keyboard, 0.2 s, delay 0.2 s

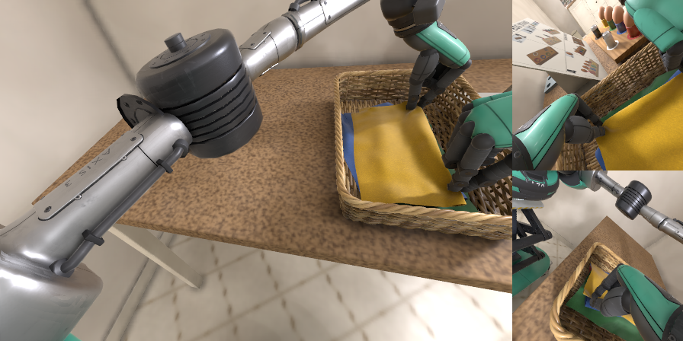R 239 248 169, -7 100 0, -97 -7 22, 0, tips 15 40 125, 16 52 126, 6 45 62, -10 43 56, -22 42 51. L 278 248 362, -6 100 2, -97 -6 21, 0, tips 14 -40 126, 16 -53 126, 7 -45 63, -10 -43 56, -22 -42 51. Base. Head 22 28. Camera 1096, -10 74 67, 99 14 0

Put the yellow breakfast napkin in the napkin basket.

R> z14 thumb 0 -8 0 index -1 11 0 middle 0 2 3 ring 0 -2 5 L> z13 thumb 0 10 -1 index -1 -10 -1 middle 0 0 4 ring 0 0 4 little 1 2 5
